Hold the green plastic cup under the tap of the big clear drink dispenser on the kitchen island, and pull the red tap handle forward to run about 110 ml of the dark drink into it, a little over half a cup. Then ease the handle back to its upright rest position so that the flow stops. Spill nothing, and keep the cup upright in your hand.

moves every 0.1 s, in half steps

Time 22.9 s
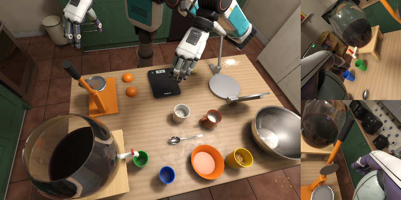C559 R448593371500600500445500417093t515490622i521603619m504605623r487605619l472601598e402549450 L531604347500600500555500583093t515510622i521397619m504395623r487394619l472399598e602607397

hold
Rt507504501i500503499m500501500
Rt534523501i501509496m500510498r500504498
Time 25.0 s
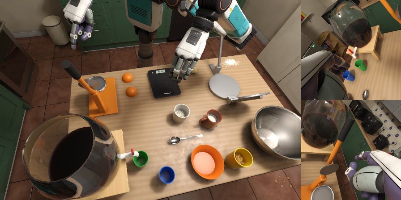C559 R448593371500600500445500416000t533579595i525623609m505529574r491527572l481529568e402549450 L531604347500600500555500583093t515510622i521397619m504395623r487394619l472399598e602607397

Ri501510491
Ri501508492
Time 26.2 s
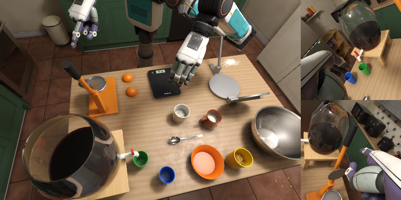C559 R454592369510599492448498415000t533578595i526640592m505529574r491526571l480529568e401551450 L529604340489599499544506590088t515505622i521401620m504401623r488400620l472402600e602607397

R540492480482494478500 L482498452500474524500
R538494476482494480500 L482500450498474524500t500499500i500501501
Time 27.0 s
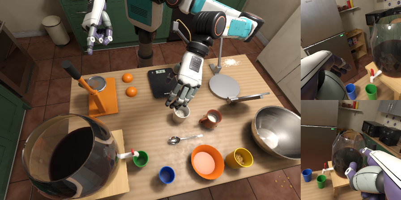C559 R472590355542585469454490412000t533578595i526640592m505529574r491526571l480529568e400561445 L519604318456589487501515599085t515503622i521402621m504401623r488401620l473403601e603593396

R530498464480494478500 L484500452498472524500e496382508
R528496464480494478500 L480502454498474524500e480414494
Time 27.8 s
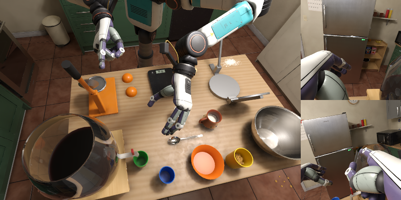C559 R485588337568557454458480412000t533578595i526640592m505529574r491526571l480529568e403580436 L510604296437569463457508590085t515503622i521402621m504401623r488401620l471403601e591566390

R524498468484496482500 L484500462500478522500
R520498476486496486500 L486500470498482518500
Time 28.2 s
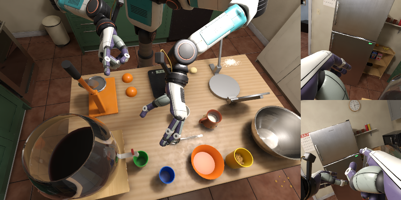C559 R490587331575544451458476413000t533578595i526640592m505529574r491526571l480529568e407589432 L507604288434560454443502582085t515503622i521402621m504401623r488401620l471403601e584564385

R510498492494498494500 L496498488500492508500
R506498496
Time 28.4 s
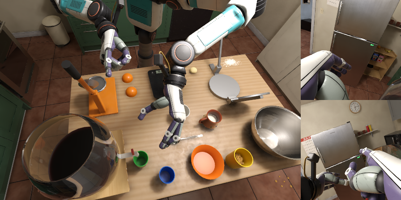C559 R491587330577541451458475413000t533578595i526640592m505529574r491526571l480529568e408591431 L506604287434557452441500581085t515503622i521402621m504401623r488401620l471403601e583564384

hold
hold
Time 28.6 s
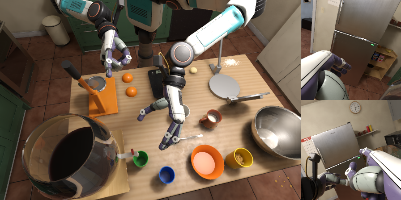C559 R491587329577541451458475413000t533578595i526640592m505529574r491526571l480529568e408591432 L506604286434557452441500581085t515503622i521402621m504401623r488401620l471403601e583564384

L500498502
L500500500
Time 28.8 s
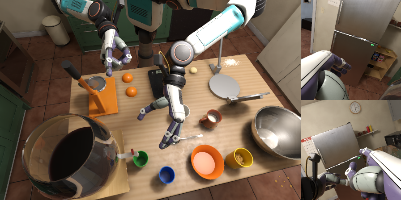C559 R491587330577541451458475413000t533578595i526640592m505529574r491526571l480529568e408591432 L506604287434557452441500580085t515503622i521402621m504401623r488401620l471403601e583563384

R500506500 L502506500
R500514502e500524498 L502514500e502520500
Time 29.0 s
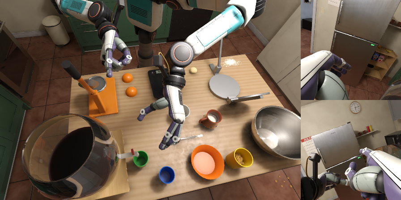C559 R491587329577541451458475413000t533578595i526640592m505529574r491526571l480529568e408592431 L506604286434557451441500580085t515503622i521402621m504401623r488401620l471403601e583564384

R500524502e502542498 L500526500e502536498
R500536500500500498500e502552496 L500536500e504544498
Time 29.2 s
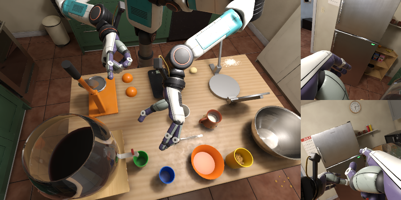C559 R491591330577541451458475413000t533578595i526640592m505529574r491526571l480529568e409596431 L506607286434558451440500580085t515503622i521402621m504401623r488401620l471403601e583568383

R500542500e500556498 L498542500e502544498
R500550502e500562498 L498550502e500548496
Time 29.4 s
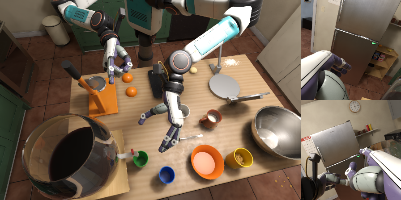C559 R491594329577540451458475413000t533578595i526640592m505529574r491526571l480529568e409603431 L506611286434558451440500580085t515503622i521402621m504401623r488401620l471403601e583573383

R500542502e500554496 L498544502e502546498
R500540500e500550496 L500542502e502546498
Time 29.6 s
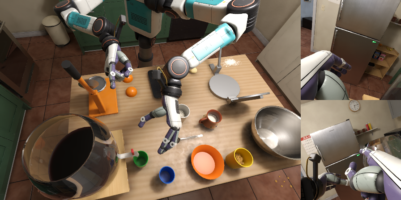C559 R491600329577540451458475413000t533578595i526640592m505529574r491526571l480529568e409609430 L506618286434557451441500580085t515503622i521402621m504401623r488401620l471403601e583578383

R500542500e500550496 L500542502e502546498
R500542502e500550496 L500540500e502544498
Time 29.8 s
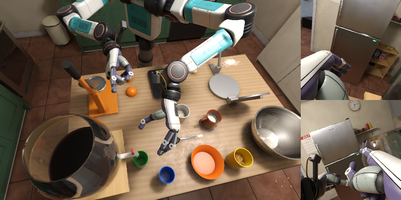C559 R491605329577540451458475413000t533578595i526640592m505529574r491526571l480529568e409614430 L506623286434558452441500580085t515503622i521402621m504401623r488401620l471403601e583583383

R498538502e498546496 L500536500e502542498
R498536500e498544496 L500536500e502542498
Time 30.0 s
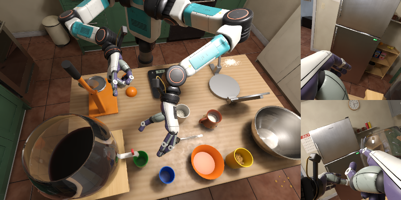C559 R491610329577540451458475413000t533578595i526640592m505529574r491526571l480529568e408620430 L506627286434557452441500580085t515503622i521402621m504401623r488401620l471403601e584588382

R500538500e500544496 L500538502e502542498
R502534500e500542496 L500534500e502538498
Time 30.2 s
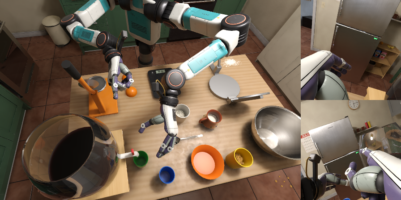C559 R491614329577540451458475413000t533578595i526640592m505529574r491526571l480529568e408625429 L506631286434558452441500580085t515503622i521402621m504401623r488401620l471403601e584592382

R500532502e500540496 L500532500e502536498
R500530502e498536496 L500530502e502534500
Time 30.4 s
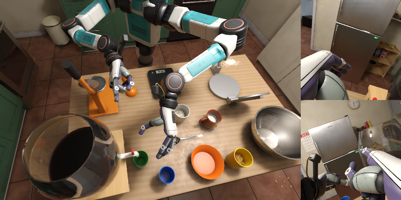C559 R491618329577540451458475413000t533578595i526640592m505529574r491526571l480529568e408629429 L506635286434557451441500580085t515503622i521402621m504401623r488401620l471403601e584596382

R500534500e498540494 L500534502e502540500
R500540500e498548494 L500542500e502546498
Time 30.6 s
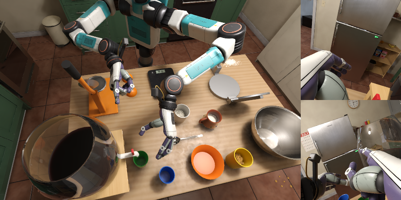C559 R491622329577540451458475413000t533578595i526640592m505529574r491526571l480529568e408633428 L506639286434558451441500580085t515503622i521402621m504401623r488401620l471403601e584601382

R500542500e498550494 L500542500e502548498
R500542502e498550494 L500540502e504548498
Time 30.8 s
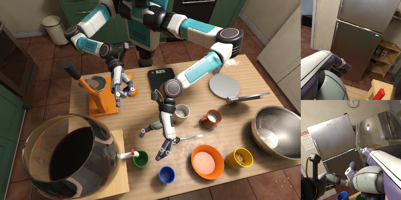C559 R491627329577540451458475413000t533578595i526640592m505529574r491526571l480529568e408639428 L506644286434558452441500580085t515503622i521402621m504401623r488401620l471403601e584606382

R500538502e498548494 L500538502e504546498
R500538502e498546494 L500536500e502544498
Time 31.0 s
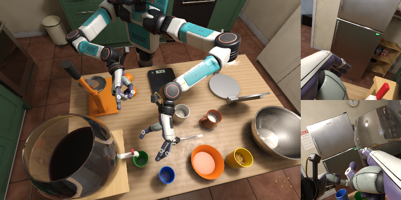C559 R491631329577540451457475413000t533578595i526640592m505529574r491526571l480529568e407645427 L506648286434557451441500580085t515503622i521402621m504401623r488401620l471403601e585611381

R502536502e498546492 L500536500e504544498
R500532502e498544492 L500532502e504546500
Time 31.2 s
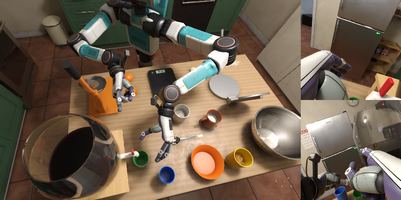C559 R491635329577540451458475413000t533578595i526640592m505529574r491526571l480529568e407650426 L506652286434557451441500580085t515503622i521402621m504401623r488401620l471403601e585616381

R500522502e498536492 L502522502e504542500
R502512502e500522494 L502512502e504524500
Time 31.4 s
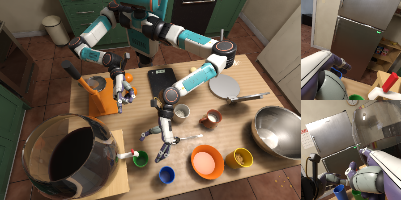C559 R491638329577540451457475413000t533578595i526640592m505529574r491526571l480529568e407654426 L506655286434558452441500580085t515503622i521402621m504401623r488401620l471403601e586621381

R502502502e502508498 L500502502
L500498502
